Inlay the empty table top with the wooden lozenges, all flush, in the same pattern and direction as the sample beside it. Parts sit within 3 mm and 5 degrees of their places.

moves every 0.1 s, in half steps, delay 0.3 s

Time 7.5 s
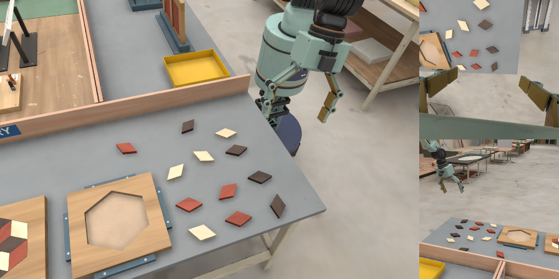C549 R571652405486594470598518511176e602489512

hold
R500496500
R500488500e500488500
R500478500e499476499
R500466500e500464497
R500458500e500458500
R500448500e502454504
R500446500e502454507
R500452500e502456504
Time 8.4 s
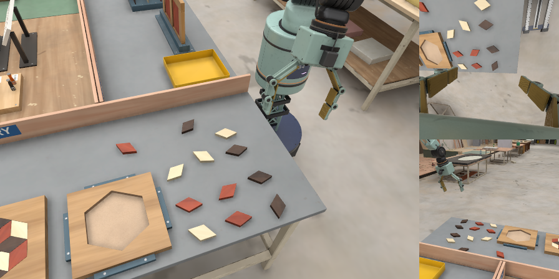C549 R571648405486594470598519511176e602484512

R500456500e500458500
R500458500e500458500
R500460500e499458499
R500458500e499458499
R500458500e500458500
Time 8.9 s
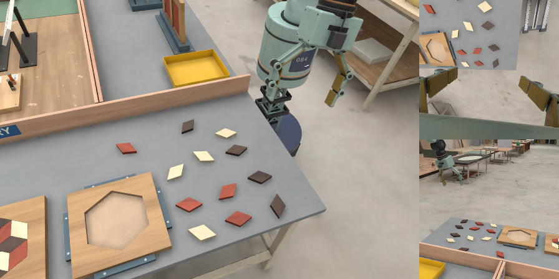C549 R571635405486594470598518512176e602472513

R500458500e500458500
R500458500e500458500
R499458499e500458500
R500458500e500458500
R500460500e500458497
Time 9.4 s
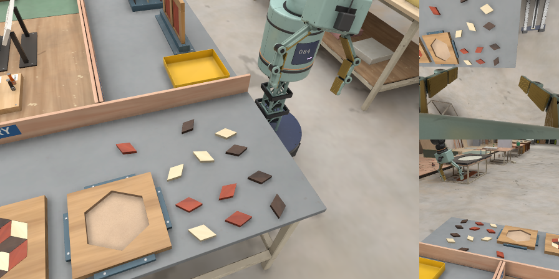C549 R572623406486594470598518511176e602461513

R500460500e500458497
R500458500e500458500
R500458500e500458500
R500460500e500458497
R500466500e498460493
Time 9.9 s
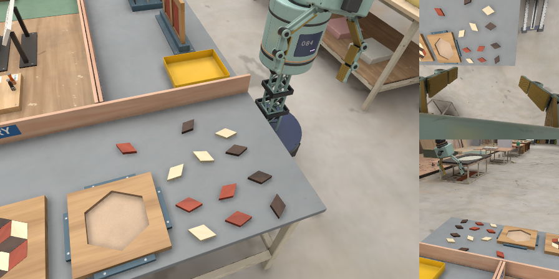C549 R571614405486594470598518511176e602450513

R500476500e498468493
R500488500e498482496
hold
hold
hold
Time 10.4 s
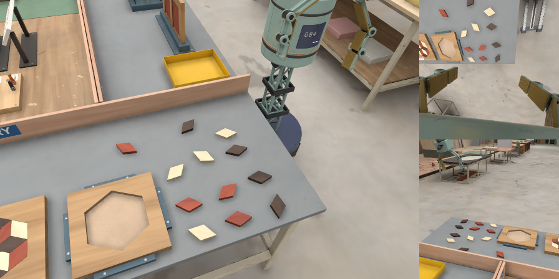C549 R571603405486594470598518511176e602440512

B503500500
B513500500
B525500500
B538501500
B548501500
